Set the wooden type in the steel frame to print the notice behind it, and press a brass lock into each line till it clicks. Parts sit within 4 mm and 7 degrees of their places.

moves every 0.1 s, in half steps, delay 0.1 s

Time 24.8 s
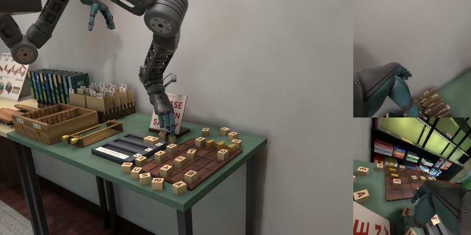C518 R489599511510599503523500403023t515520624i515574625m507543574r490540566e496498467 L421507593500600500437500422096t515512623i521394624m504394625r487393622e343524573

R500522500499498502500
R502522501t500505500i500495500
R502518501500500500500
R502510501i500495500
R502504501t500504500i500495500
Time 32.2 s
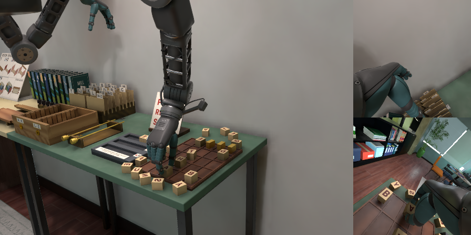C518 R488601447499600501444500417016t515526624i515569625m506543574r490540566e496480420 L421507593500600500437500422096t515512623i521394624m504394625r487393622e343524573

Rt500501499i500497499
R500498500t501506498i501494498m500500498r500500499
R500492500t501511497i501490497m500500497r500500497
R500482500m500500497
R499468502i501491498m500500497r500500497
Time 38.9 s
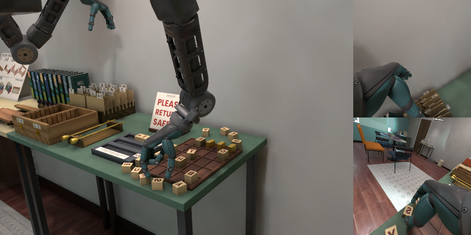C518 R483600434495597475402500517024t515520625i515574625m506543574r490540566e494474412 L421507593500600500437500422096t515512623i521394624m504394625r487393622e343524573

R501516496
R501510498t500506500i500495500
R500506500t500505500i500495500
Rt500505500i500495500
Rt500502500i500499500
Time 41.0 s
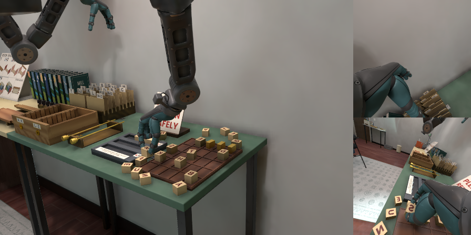C518 R473592462479596484440501580013t515528624i516567625m507544563r490542557e494469410 L421507593500600500437500422096t515512623i521394624m504394625r487393622e343524573

R470500595503570499500
R468502595502572501500
R468502595500572500500
R467500597501570498500
R471496598501570498500
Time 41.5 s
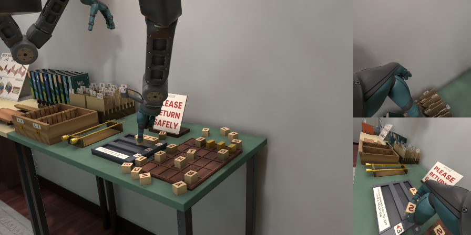C518 R465592487473596499502502600013t515528624i516567625m507545563r490542556e494474412 L421507593500600500437500422096t515512623i521394624m504394625r487393622e343524573

R468500588500568500500
R472502575501558498500
R478502562501546498500
R487504542501532498500
R492506527501520498500
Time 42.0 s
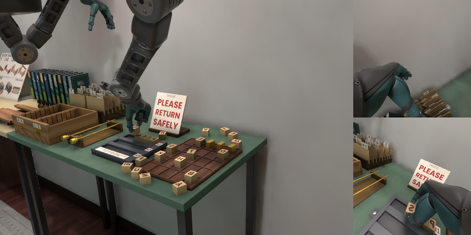C518 R458592509477597513554502584013t515528624i516567625m507545563r490542556e493489421 L421507593500600500437500422096t515512623i521394624m504394625r487393622e343524573

R496504511
hold
R502500501500500500500
hold
R500502500
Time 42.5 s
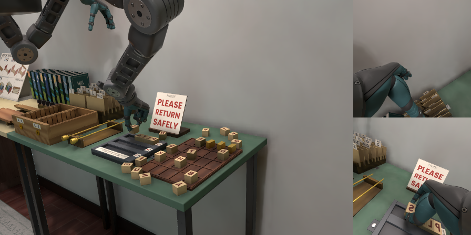C518 R457593513479597514562502579013t515528624i516567625m507545563r490542556e491494423 L421507593500600500437500422096t515512623i521394624m504394625r487393622e343524573

R502512501501502498500
R502524501499504496500
R500528500499504496500
R501524498
R503518497
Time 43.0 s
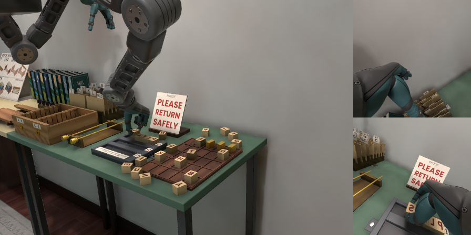C518 R457598513482597515564500577013t515528624i516567625m507545563r490542556e490497424 L421507593500600500437500422096t515512623i521394624m504394625r487393622e343524573

R503516497t501508498i500492498r500501500
R502512501t500503500i500498500r500501500
R502508501t500499500i500502500r500499500
Rt500497500i501504500r500499500
hold
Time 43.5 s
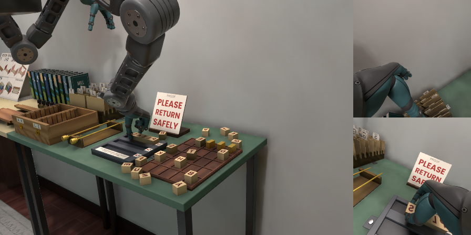C518 R457601512482597515564500577015t515526624i516568625m507545563r490542556e489499425 L421507593500600500437500422096t515512623i521394624m504394625r487393622e343524573

Ri500502500
Ri500499500
Ri500499500
R500492500
R500482500t499495500i500502500m500500502r500500502
R506472500i499503500m500499506r500499505
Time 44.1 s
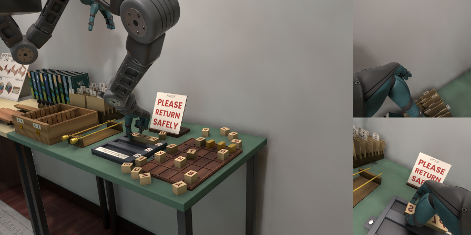C518 R458600512482597515564500577018t515524624i516570625m507545563r490542556e489498425 L421507593500600500437500422096t515512623i521394624m504394625r487393622e343524573

R515468500m500500506r500499505
R534476498499502497500i499502500m500500506r500499506
R552488500497504497500m500500505r500499505
R576498499495504496500m500499504
R593500498495504494500r500500502
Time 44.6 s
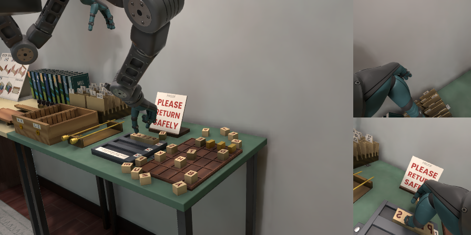C518 R466595512483598514565500576023t515520624i515573625m507544572r490540564e491493423 L421507593500600500437500422096t515512623i521394624m504394625r487393622e343524573

R606498498494506494500m500500502
R610498497494506494500r500500501
R614498498494506494500
R612500498494506494500
R612500498494506494500
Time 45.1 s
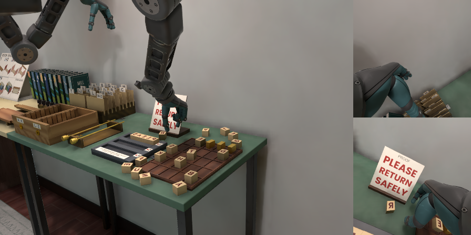C518 R495595511489599508569501573023t515520624i515574625m507544574r490540566e495486423 L421507593500600500437500422096t515512623i521394624m504394625r487393622e343524573

R612500498494506494500
R614500498494506494500e514488521
R611500499494506494500
R611498499494506492500
R604502497494506494500
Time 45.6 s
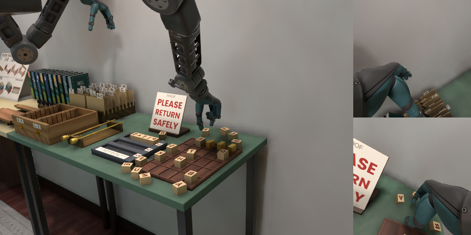C518 R525595511495600503572502569023t515520624i515574625m507544574r490540566e498484427 L421507593500600500437500422096t515512623i521394624m504394625r487393622e343524573

R589508497494504494500
R573514500495504494500
R548514500497504497500
R530512499
R515506498
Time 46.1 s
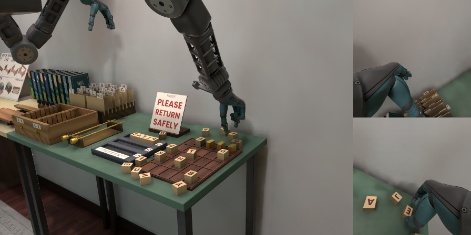C518 R544598510498600499575502566023t515520624i515574625m507544574r490540566e500485435 L421507593500600500437500422096t515512623i521394624m504394625r487393622e343524573

hold
hold
hold
R497510501499500497500
R497520501
R496526501
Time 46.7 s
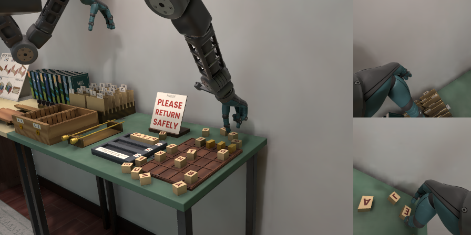C518 R545599510499600499575501566023t515520624i515574625m507544574r490540566e500487437 L421507593500600500437500422096t515512623i521394624m504394625r487393622e343524573

R500522500t500504500i500496500
R500516500
R502510501t500504500i500496500
Rt500504500i500496500
Ri500496500
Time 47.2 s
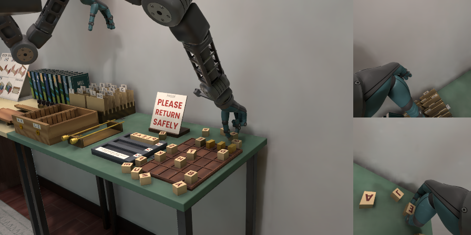C518 R545604510500600498575501566018t515524624i515570625m507544574r490540566e499490439 L421507593500600500437500422096t515512623i521394624m504394625r487393622e343524573

Rt500503500i500496500
Rt500501500i500499500
R498498499t501505499i501495499m500500499r500500499
R498492499t501509498i501491498m500500497r500500497
R500482500t501511497i501490497
R500464500t501511497i501489497m500500497r500500497
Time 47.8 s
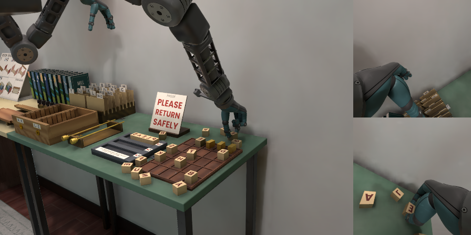C518 R545604510500600498575501566014t515527624i515567625m507544573r490540565e499490438 L421507593500600500437500422096t515512623i521394624m504394625r487393622e343524573

R496452499m500500497r500500497
R483454501500498500500m500500497e509464478
R466466502m500500497r500500497
R444482505499496502500
R423496505499496502500m500500497r500501497
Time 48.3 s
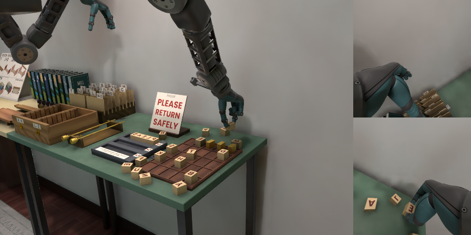C518 R541593510500600498574501567013t515527624i515566625m507544568r490540560e500483433 L421507593500600500437500422096t515512623i521394624m504394625r487393622e343524573

R404500505500494500500
R395500507500494500500t500511498m500500497r500501498
R388500509500494500500
R388502509500494500500m500501498r500501499e495508494
R388502509499494502500
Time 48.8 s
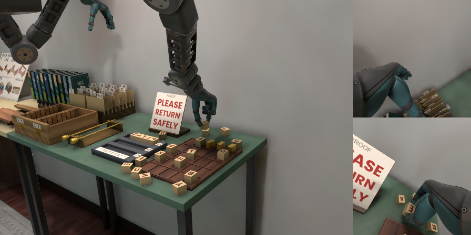C518 R520592512500600498571501570013t515527624i515566625m507544565r490542557e498483427 L421507593500600500437500422096t515512623i521394624m504394625r487393622e343524573

R390500509499494502500
R386500508499494502500
R387502506500494500500
R389502507500494500500
R388500509500494500500
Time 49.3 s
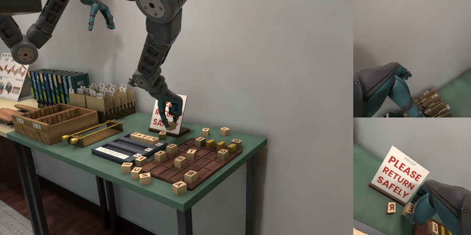C518 R487592514500600498567502574013t515527624i515566625m507545563r490542556e496489428 L421507593500600500437500422096t515512623i521394624m504394625r487393622e343524573

R390500509500494500500e487538521
R395500507499494502500e484538524
R412500508499494502500e483536522
R429504505500496500500e484532516
R451506503500496500500
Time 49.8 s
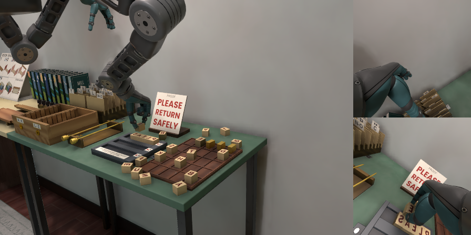C518 R459592516499600498563502577013t515527624i515566625m507545563r490542556e492499433 L421507593500600500437500422096t515512623i521394624m504394625r487393622e343524573

R470506501
R487504500
hold
hold
hold
